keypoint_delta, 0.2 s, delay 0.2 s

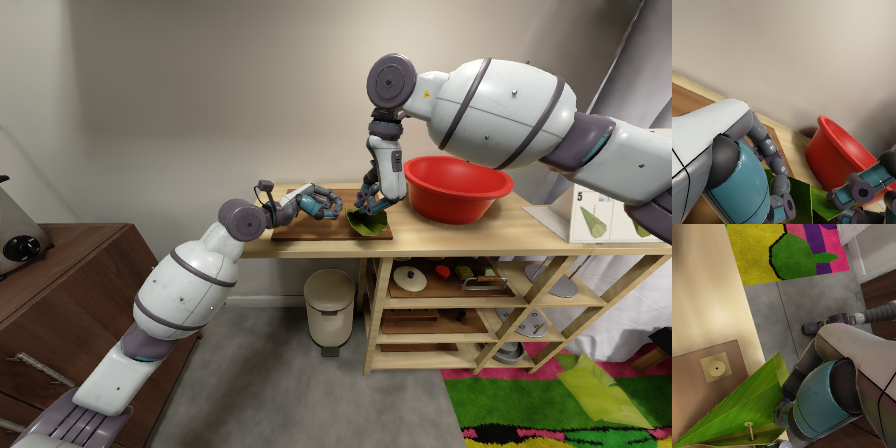R 64 279 469, -48 81 33, 45 56 -70, 0, tips 22 51 152, 25 65 154, 9 56 78. L 16 316 515, 95 31 0, -1 5 -100, 0, tips 24 -49 132, 28 -66 135, 9 -55 80. Base. Head 0 36. Camera 402, 0 58 81, 100 0 0

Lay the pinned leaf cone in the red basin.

R500500500500500500500500500t509523490i505474488m500500500 L514469520473549469479550469t501495498i501505497m500498498 B500500500
